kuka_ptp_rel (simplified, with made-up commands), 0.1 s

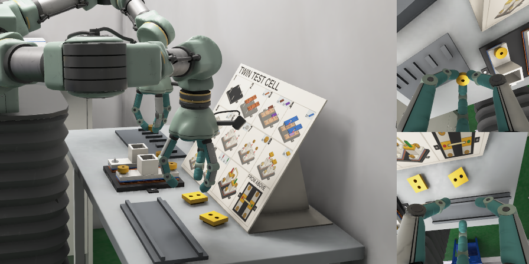R joints 113 70 -114 115 -116 102 -40, 411 -379 100, 0 1 -100, -61 -79 -1, 55, tips 0 -35 146, 31 17 147, -31 18 147. L joints 112 19 -117 107 -96 78 -31, 453 60 91, 0 1 -100, 2 -100 -1, 19, tips 0 17 146, 15 -8 146, -16 -9 146. Torso joints 339. Base. Camera 10 -1537 535, 32 91 -27, 95 -32 4

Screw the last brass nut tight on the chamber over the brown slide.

R: GRIP(55.3)
L: PTP_REL {A1 -0.13, A2 -0.53, A3 0.78, A4 1.00, A5 -0.51, A6 0.31, A7 9.82}
L: GRIP(4.1)
